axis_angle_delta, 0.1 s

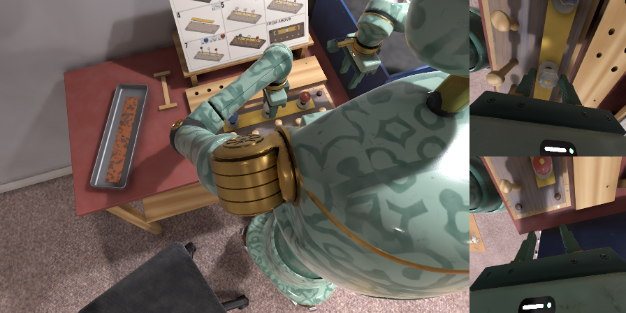R 384 -144 142, 0 0 -100, 100 6 0, 48. L 385 88 64, -1 1 -100, 100 4 -1, 48. Base. Camera -84 284 865, 38 -6 -92, -22 -98 -3

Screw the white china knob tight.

right position: 0.0 0.0 0.0
left position: 0.0 0.1 1.1; rotation: 0.02 -0.19 -0.98 0.1
base: 0.0 0.0 0.0
